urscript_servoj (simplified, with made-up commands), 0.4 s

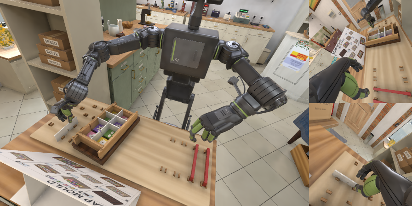R joints 76 45 -85 65 49 -96 113, 564 -456 83, -1 0 -100, -4 -100 0, 18, tips 14 30 125, 24 63 126, 6 64 125, -10 40 66, -21 39 59. L joints 72 37 -48 84 85 -84 -23, 556 155 251, 0 0 -100, -47 88 0, 60, tips 15 -9 125, 24 -84 125, 6 -84 126, -10 -40 66, -21 -39 59. Torso joints 457. Base. Camera 926 52 647, -75 -18 -64, -31 95 10
right: servoj([1.3181, 0.7850, -1.4789, 1.1274, 0.8493, -1.6727, 1.9707])
right: rq_move(206)
right: set_thumb([0.014, 0.030, 0.125])
right: set_index([0.024, 0.063, 0.126])
right: set_middle([0.006, 0.064, 0.125])
right: set_ring([-0.010, 0.040, 0.066])
right: set_little([-0.021, 0.039, 0.059])
left: servoj([1.2584, 0.6392, -0.8427, 1.4597, 1.4837, -1.4595, -0.3948])
left: rq_move(94)
left: set_thumb([0.015, -0.009, 0.125])
left: set_index([0.024, -0.084, 0.125])
left: set_middle([0.006, -0.084, 0.126])
left: set_ring([-0.010, -0.040, 0.066])
left: set_little([-0.021, -0.039, 0.059])
set_torso([0.457])
set_base([0.000, 0.000, 0.0000])

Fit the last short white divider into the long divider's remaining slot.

right: servoj([1.3061, 0.7886, -1.4799, 1.1406, 0.8445, -1.6676, 1.9834])
right: rq_move(207)
right: set_thumb([0.015, 0.030, 0.125])
right: set_middle([0.006, 0.063, 0.126])
right: set_ring([-0.010, 0.040, 0.065])
left: servoj([1.2585, 0.6385, -0.8429, 1.4579, 1.4837, -1.4595, -0.3956])
left: rq_move(93)
left: set_thumb([0.015, -0.008, 0.125])
left: set_index([0.023, -0.084, 0.125])
left: set_middle([0.006, -0.085, 0.125])
set_base([0.000, 0.000, 0.0002])
